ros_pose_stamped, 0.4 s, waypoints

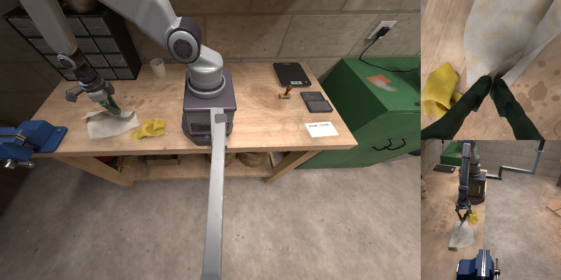R 384 -25 965, -1 0 -100, 31 -95 0, 2. Camera -2 393 1410, -1 -51 -86, -100 3 0
pose: {position: {x: 0.3841, y: -0.0253, z: 0.9645}, orientation: {x: -0.988, y: -0.155, z: 0.005, w: 0.001}}
gripper: {position: 0.0016}

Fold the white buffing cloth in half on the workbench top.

pose: {position: {x: 0.3334, y: -0.0197, z: 0.9161}, orientation: {x: -0.988, y: -0.154, z: 0.006, w: 0.004}}
gripper: {position: 0.0000}
